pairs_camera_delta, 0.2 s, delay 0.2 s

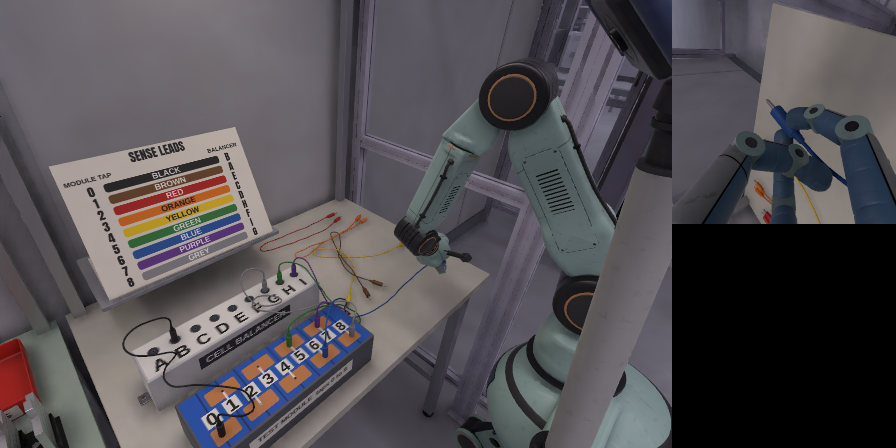R 297 94 1025, 47 28 84, -70 69 16, 20, tips 0 28 102, 11 5 144, -13 7 145. Base. Camera 742, 3 -84 -54

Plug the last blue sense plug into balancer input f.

position x=-73 y=-66 z=-61 rotation rx=+14.2 ry=-5.2 rz=+22.0 grip=-15 index index_x=-9 index_y=+0 index_z=-4 middle middle_x=+9 middle_y=-1 middle_z=-4
